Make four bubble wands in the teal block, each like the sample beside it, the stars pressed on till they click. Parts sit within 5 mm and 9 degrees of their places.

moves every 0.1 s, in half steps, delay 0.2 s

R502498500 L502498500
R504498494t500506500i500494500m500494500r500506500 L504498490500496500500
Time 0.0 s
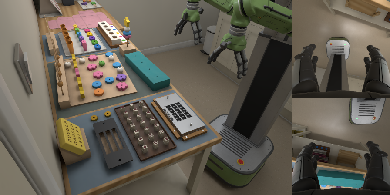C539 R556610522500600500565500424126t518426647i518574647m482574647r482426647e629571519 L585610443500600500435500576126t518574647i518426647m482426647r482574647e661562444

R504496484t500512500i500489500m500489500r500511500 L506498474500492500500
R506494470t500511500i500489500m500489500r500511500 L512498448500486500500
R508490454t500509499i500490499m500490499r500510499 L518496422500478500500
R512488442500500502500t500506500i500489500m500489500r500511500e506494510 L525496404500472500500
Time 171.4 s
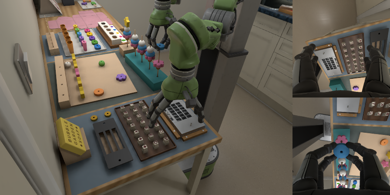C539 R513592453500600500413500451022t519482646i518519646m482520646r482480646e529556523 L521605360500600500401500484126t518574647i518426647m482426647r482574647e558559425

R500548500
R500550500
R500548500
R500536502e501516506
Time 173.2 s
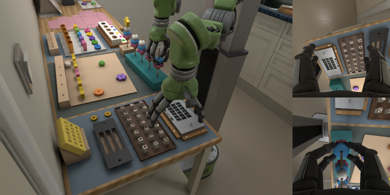C539 R513607452500600500413500451028t519479646i518522646m482523646r482477647e530567524 L521605360500600500401500484126t518574647i518426647m482426647r482574647e558559425

R500418502i500507500
R497426504498500500500i500502500
R491444507
R476468513
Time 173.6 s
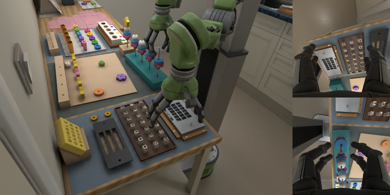C539 R513594452500600499413499451050t518467646i518534646m482533646r482467647e529559523 L521605360500600500401500484126t518574647i518426647m482426647r482574647e558559425

R457490518502502500500
R433508526
R416516534502502502500
R407524539500502502500
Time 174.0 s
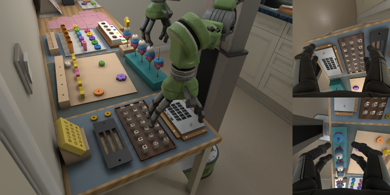C539 R508586454500600498413499451051t518467646i518534646m482534646r482466647e529552523 L521605360500600500401500484126t518574647i518426647m482426647r482574647e558559425

R403530540499504504500e492518501
R403532540e488516496
R403532540499502504500e483514491
R403530538497502504500
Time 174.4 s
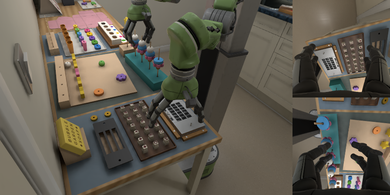C539 R488591462500600499412499453051t518467646i518534646m482534646r482466647e527555524 L521605360500600500401500484126t518574647i518426647m482426647r482574647e558559425

R403530538497504504500
R403532540
R403532540499502504500
R401532540499504504500
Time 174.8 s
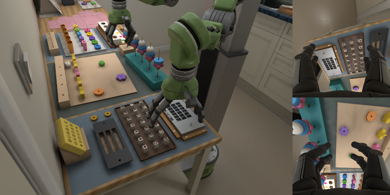C539 R467598470499600497411498455051t518467646i518534646m482534646r482466647e522558521 L521605360500600500401500484126t518574647i518426647m482426647r482574647e558559425

R401532540497504504500
R403530538497502504500
R403530538497502504500
R403530538499502504500
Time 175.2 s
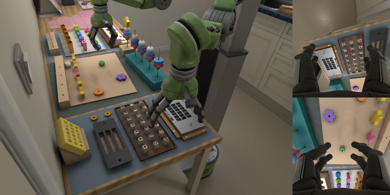C539 R446605478498600497410497457051t518467646i518534646m482534646r482466647e512561518 L521605360500600500401500484126t518574647i518426647m482426647r482574647e558559425

R403532540499504506500
R403530538
R404530536497502504500e429480500
R412526533497502504500
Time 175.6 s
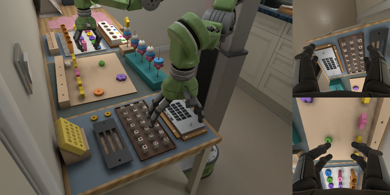C539 R426612486497600496409495459051t518467646i518534646m482534646r482466647e499561516 L521605360500600500401500484126t518574647i518426647m482426647r482574647e558559425

R427522529
R449516519499502504500
R470508512
R487502504
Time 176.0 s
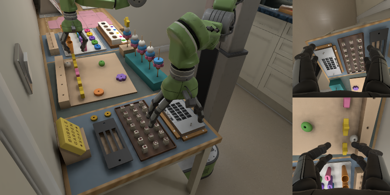C539 R407618493496600495409494460051t518467646i518534646m482534646r482466647e484557516 L521605360500600500401500484126t518574647i518426647m482426647r482574647e558559425

hold
hold
hold
hold
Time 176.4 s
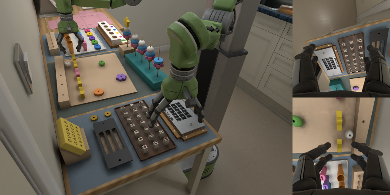C539 R402619495495600495408493461051t518467646i518534646m482534646r482466647e481556517 L521605360500600500401500484126t518574647i518426647m482426647r482574647e558559425

hold
hold
R502500500
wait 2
R502498500
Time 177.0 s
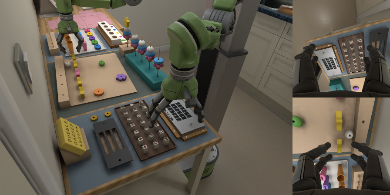C539 R402619494494600495408493461051t518467646i518534646m482534646r482466647e481556516 L521605360500600500401500484126t518574647i518426647m482426647r482574647e558559425

hold
R504506503500502502500t500505500i500495500m500495500r500506500
R505522507498506502500t500511500i500489500m500489500r500511500
R507534509498506502500t500511500i500488500m500488500r500511500
R505538507498504502500t500503500i500494499m500494499r500506499
R503536505t500500501i500499500m500499500r500502500
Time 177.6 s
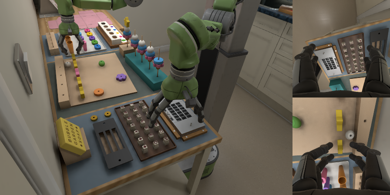C539 R403623495494600494407492463036t518474646i518527647m482527646r482474647e482557517 L521605360500600500401500484126t518574647i518426647m482426647r482574647e558559425

R502528502t500501500i500498500m500498500r500502500
R500516502t500508498i500489497m500489497r500511497
R502506502t500502500i500499500m500499500r500501500
Rt500503499i500496499m500497499r500504499
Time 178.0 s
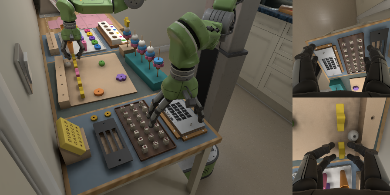C539 R403630496493600493407491464029t518477646i518522646m482522646r482478646e482560517 L521605360500600500401500484126t518574647i518426647m482426647r482574647e558559425

Rt500498501i500504502m500504502r500495502
R502498500
R502500500t500503501i500497501m500498501r500503501
R500502500m500496500
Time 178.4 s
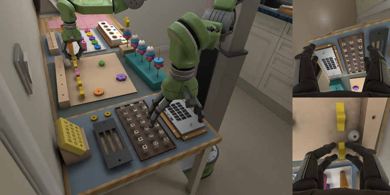C539 R403630496493600493407491464023t518480646i518519646m482520646r482481646e482560518 L521605360500600500401500484126t518574647i518426647m482426647r482574647e558559425

Rt500505500i500495500m500495500r500506500
Rt500505500i500495500m500495500r500506500
Rt500505500i500495500m500496500r500506500
Rt500501499i500498499m500499499r500502499
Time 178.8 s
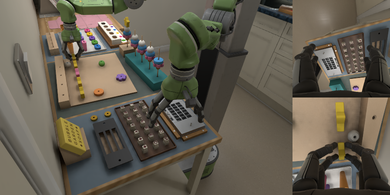C539 R403631496493600493407491464015t518484647i518516647m482516646r482485647e482560517 L521605360500600500401500484126t518574647i518426647m482426647r482574647e558559425

Rt500512494i500481491m500482492r500519491
Rt500524486i500466479m500466480r500534479
R502488502t500531481i500457470m500457471r500543469
R502468502
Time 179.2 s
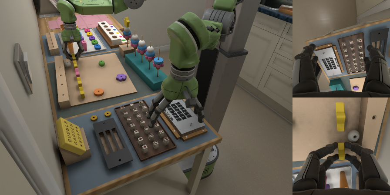C539 R403631496493600493407491464011t518487646i518513646m482514646r482488646e482560517 L521605360500600500401500484126t518574647i518426647m482426647r482574647e558559425

R504454501m500459472
R508448499i500459472
R523452497
R541460496
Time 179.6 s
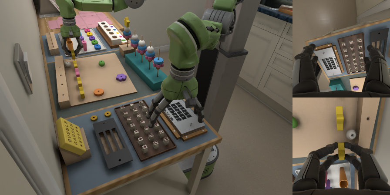C539 R403624496493600493407491464009t518488645i518513645m482513645r482488646e483559518 L521605360500600500401500484126t518574647i518426647m482426647r482574647e558559425

R563464495500498498500
R584460494500496498500
R597456490500494498500
R600454491
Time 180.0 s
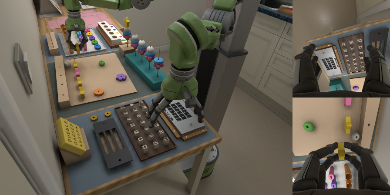C539 R413615495493600493407491463009t518488645i518513645m482513645r482488646e490560518 L521605360500600500401500484126t518574647i518426647m482426647r482574647e558559425

R598454490500496498500
R598456491501494496500
R598456491e569484514
R598454491501496496500e568478518
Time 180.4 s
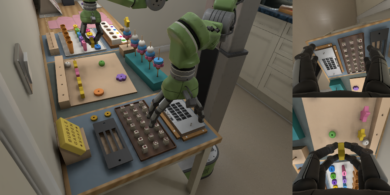C539 R434605493493599493409490460009t518488645i518513645m482513645r482488646e507562521 L521605360500600500401500484126t518574647i518426647m482426647r482574647e558559425

R598454491500494498500
R600456491500494498500
R600456491501496496500
R598456490501496496500
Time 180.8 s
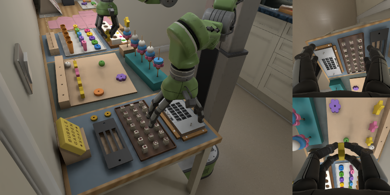C539 R454595490493600493410491457009t518488645i518513645m482513645r482488646e522559525 L521605360500600500401500484126t518574647i518426647m482426647r482574647e558559425

R600460493501496496500
R604470491501496496500
R600480493501494496500
R590490493
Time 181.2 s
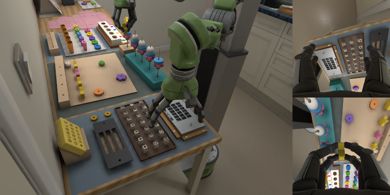C539 R475586488495600493411492454009t518488645i518513645m482513645r482488646e536555532 L521605360500600500401500484126t518574647i518426647m482426647r482574647e558559425

R570498494
R547504497500498498500
R526504500
hold
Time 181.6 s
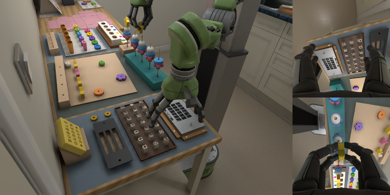C539 R492584487495600493412493452009t518488645i518513645m482513645r482488646e543553541 L521605360500600500401500484126t518574647i518426647m482426647r482574647e558559425

hold
R502500500
hold
R502502500500500498500
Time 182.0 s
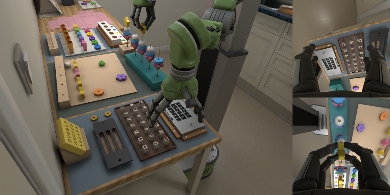C539 R494585486496600493413493452009t518488645i518513645m482513645r482488646e544554543 L521605360500600500401500484126t518574647i518426647m482426647r482574647e558559425

R500508498501498496500
R501510494501498494500
R501510494
R499510496501500496500
R500512500
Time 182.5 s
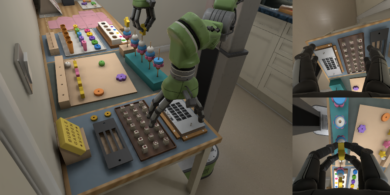C539 R495586486499600494413496451009t518488645i518513645m482513645r482488646e543554542 L521605360500600500401500484126t518574647i518426647m482426647r482574647e558559425

R502514500
R502516502
R503518505
R509518507502500502500
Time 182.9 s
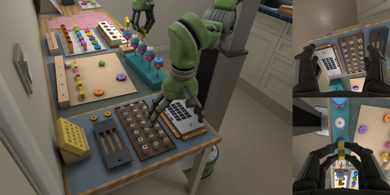C539 R494589485501600494413498451009t518488645i518513645m482513645r482488646e542555541 L521605360500600500401500484126t518574647i518426647m482426647r482574647e558559425

R513520508
R511522508
R507518505500500500500
R505516505
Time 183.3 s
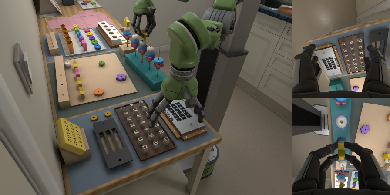C539 R496593486500600495413497451009t518488645i518513645m482513645r482488646e543558543 L521605360500600500401500484126t518574647i518426647m482426647r482574647e558559425

hold
hold
hold
R503516507
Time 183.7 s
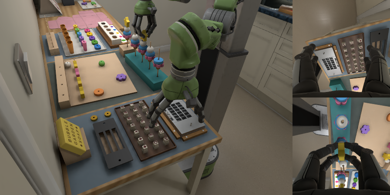C539 R496593486498600494413496451009t518488645i518513645m482513645r482488645e544559544 L521605360500600500401500484126t518574647i518426647m482426647r482574647e558559425

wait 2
R502508502t500523488i500467481m500468482r500533480
R502500500t500508496i500487495m500488495r500513495
R500498500t500499500i500500501m500500501r500500501
R502494500500500500500t500499500i500501500m500501500r500499500
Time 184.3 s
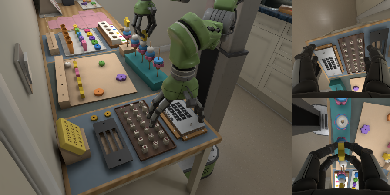C539 R496593486499600495413496451009t518487645i518513645m482513645r482488646e544559544 L521605360500600500401500484126t518574647i518426647m482426647r482574647e558559425

R504476503495500503500t500499500i500501500m500501500
R502456502491500507500t500499499i500502499m500501499r500499499
R500442502489500508500t500495500i500505500m500505500r500494500
R496440501488498510500t500488501i500512501m500512501r500486500
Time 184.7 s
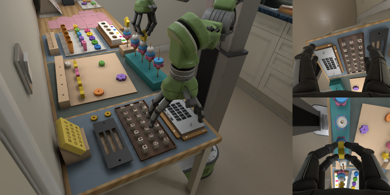C539 R496590486497600493413494451014t518485646i518515646m482516646r482486646e544558544 L521605360500600500401500484126t518574647i518426647m482426647r482574647e558559425

R482456501497494510500t500489501i500512501m500511501
R464480501507488507500m500508501
R438502497515482506500t500497500r500496500
R418516496519476509500e459502449
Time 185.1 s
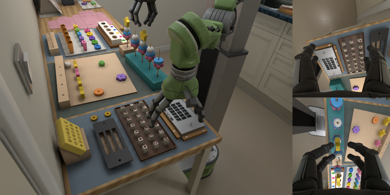C539 R493579486491599488415486449036t518473646i518526647m482526646r482474646e545555544 L521605360500600500401500484126t518574647i518426647m482426647r482574647e558559425

R408530496516472515500i500501500
R404538496513468518500
R401544497511466520500
R403544500511468522500
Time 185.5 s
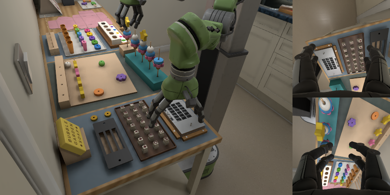C539 R475584485485599498427487433041t518472646i518528647m482528647r482471646e537554535 L521605360500600500401500484126t518574647i518426647m482426647r482574647e558559425

R403544498511468522500
R403546498511466522500
R403546498509466522500
R403546498509468522500
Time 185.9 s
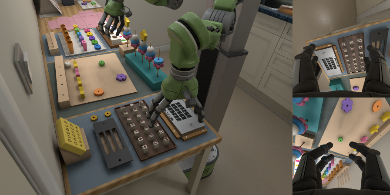C539 R454593484472596501447486416041t518472646i518529647m482528647r482471646e529563527 L521605360500600500401500484126t518574647i518426647m482426647r482574647e558559425

R403546498511468522500
R403546498511466522500
R403546498509466522500
R403546500509466522500
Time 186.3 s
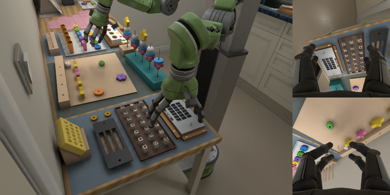C539 R433603484459591501471487405041t518472646i518529647m482528647r482471646e522568523 L521605360500600500401500484126t518574647i518426647m482426647r482574647e558559425

R403546500511466522500
R403544498511466522500
R411540499509470522500
R423536499508474517500
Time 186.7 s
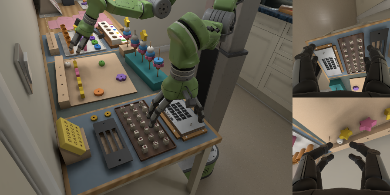C539 R411613483447585496497493400041t518472646i518529647m482528647r482471646e514571520 L521605360500600500401500484126t518574647i518426647m482426647r482574647e558559425

R445526500504480513500
R467514501503488509500
R488506500501494506500
hold
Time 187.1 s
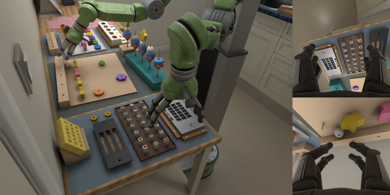C539 R397620483440579491514499401041t518472646i518529647m482528647r482471646e506572518 L521605360500600500401500484126t518574647i518426647m482426647r482574647e558559425

hold
hold
R497514504
R495530507500502502500
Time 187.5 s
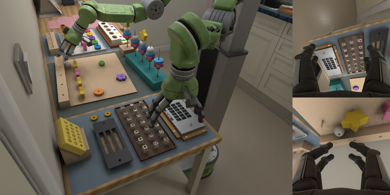C539 R396620483439578490516500401041t518472646i518529647m482528647r482471646e505572518 L521605360500600500401500484126t518574647i518426647m482426647r482574647e558559425

R497540508
R499538504
R502532502
R502522502
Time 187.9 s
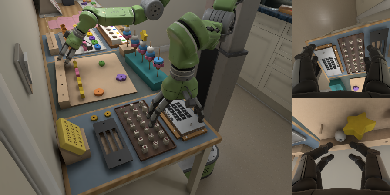C539 R395627483438578491515500401041t518472646i518529647m482528647r482471646e505573518 L521605360500600500401500484126t518574647i518426647m482426647r482574647e558559425

hold
R502502502
hold
hold
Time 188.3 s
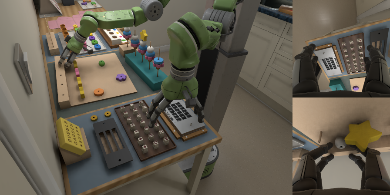C539 R395631484438578491515500401041t518472646i518529647m482528647r482471646e505574518 L521605360500600500401500484126t518574647i518426647m482426647r482574647e558559425

R504500501t500504500i500495500m500495500r500504500
R504502501
R504502501t500504500i500495500m500495500r500504500
Rt500504500i500495500m500495500r500504500
Rt500504500i500495500m500495500r500504500
Rt500504500r500504500
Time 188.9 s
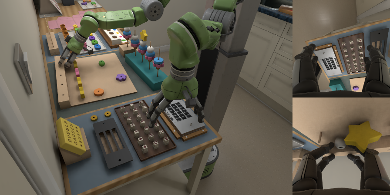C539 R395631483438578490515500401032t518476646i518524647m482524647r482475646e505574518 L521605360500600500401500484126t518574647i518426647m482426647r482574647e558559425

Rt500502499i500496499m500497499
Rt500507498i500488496m500490497r500509497
Rt500512496i500481493m500484494r500516494
R502498502t500513495i500480492m500484493r500516493
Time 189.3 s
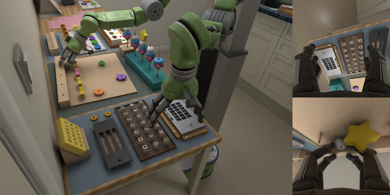C539 R395631483438578490515500401027t518478647i518522647m482520646r482479646e505574518 L521605360500600500401500484126t518574647i518426647m482426647r482574647e558559425

R502482502t500515495i500479492m500488495r500512496
R502460502t500512496i500483494m500498500r500501500
R499440504t500507498i500490497m500505503r500494503
R503436507t500505499i500493498m500508503r500492503
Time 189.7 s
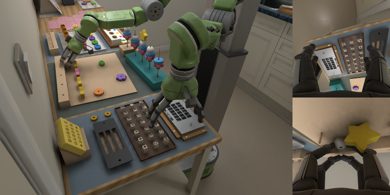C539 R395630484438578491515500401024t518479646i518520646m482506641r482493641e505574518 L521605360500600500401500484126t518574647i518426647m482426647r482574647e558559425

R513446508t500504499i500494499m500508503r500492503
R525464512m500505502
R544482519
R563492526
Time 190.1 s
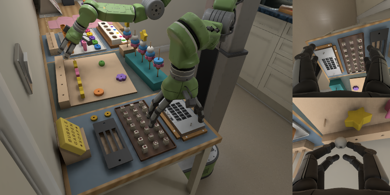C539 R396618485438578490515500401026t518478647i518521647m482512644r482486644e507572519 L521605360500600500401500484126t518574647i518426647m482426647r482574647e558559425

R575498527t500505499i500492498
R575500527t500506498i500491497m500498499r500502499
R561510523t500507498i500490497m500497499r500503499
R544522519m500497499r500503499
